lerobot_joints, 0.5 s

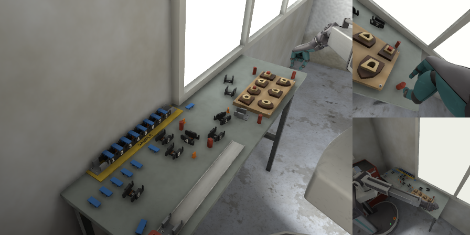R joints 50 78 306 35 -61 -70, 652 -561 73, 0 0 -100, 99 13 0, 13, tips 15 25 121, 15 70 123, 6 36 87, -9 31 79, -18 32 70. Torso joints 689. Base. Camera -45 686 761, 64 -46 -62, -59 -81 0
{"j1.pos": 50.0, "j2.pos": 78.1, "j3.pos": 306.0, "j4.pos": 35.4, "j5.pos": -61.3, "j6.pos": -70.4, "grip.pos": 14, "thumb_x.pos": 15.4, "thumb_y.pos": 25.0, "thumb_z.pos": 121.5, "index_x.pos": 15.4, "index_y.pos": 70.1, "index_z.pos": 123.0, "middle_x.pos": 6.1, "middle_y.pos": 36.2, "middle_z.pos": 86.9, "ring_x.pos": -8.8, "ring_y.pos": 31.3, "ring_z.pos": 78.6, "little_x.pos": -18.2, "little_y.pos": 32.1, "little_z.pos": 70.2, "t1.pos": 689.3, "forward.pos": 0.0, "left.pos": 0.0, "turn_left.pos": 0.0}

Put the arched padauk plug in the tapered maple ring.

{"j1.pos": 50.1, "j2.pos": 75.9, "j3.pos": 312.0, "j4.pos": 36.1, "j5.pos": -59.2, "j6.pos": -71.5, "grip.pos": 2, "thumb_x.pos": 15.3, "thumb_y.pos": 30.5, "thumb_z.pos": 121.3, "index_x.pos": 15.4, "index_y.pos": 64.8, "index_z.pos": 122.7, "middle_x.pos": 5.9, "middle_y.pos": 36.2, "middle_z.pos": 86.1, "ring_x.pos": -8.8, "ring_y.pos": 31.1, "ring_z.pos": 77.9, "little_x.pos": -18.0, "little_y.pos": 32.2, "little_z.pos": 70.6, "t1.pos": 689.3, "forward.pos": 0.0, "left.pos": 0.2, "turn_left.pos": 0.0}
